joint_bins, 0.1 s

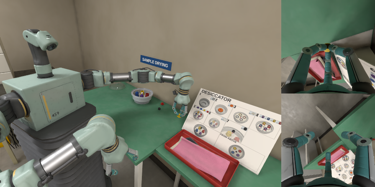R joints 86 30 -76 102 -113 97 132, 489 -30 136, -1 39 -92, 0 92 39, 80, tips 0 -48 147, 41 24 147, -42 24 147. L joints 91 47 -83 53 -135 119 46, 598 463 107, 0 0 -100, 18 98 0, 9, tips 0 10 146, 11 -6 146, -13 -8 146. Torso joints 345. Base. Camera 725 -332 616, -42 79 -44, 87 48 3

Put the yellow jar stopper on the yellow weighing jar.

128 128 128 128 128 128 128 144 128 128 128 128 128 128 128 128 128 130 134 127 136 128 131 129 0 128 128 128 128 128 128 128 128 128 128 128 128 128
